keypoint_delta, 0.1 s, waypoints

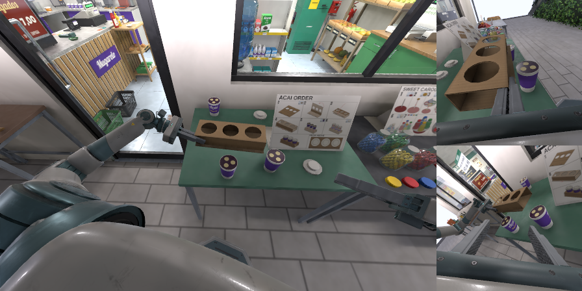R 364 399 198, -71 29 64, 58 75 31, 90. L -73 510 452, 92 37 -14, -15 -1 -99, 2. Base. Head 21 50. Camera 671, 0 77 64, 100 0 0

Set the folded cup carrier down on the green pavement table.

R510489499494533486515503507 L487556514502502510500501502 B500500500
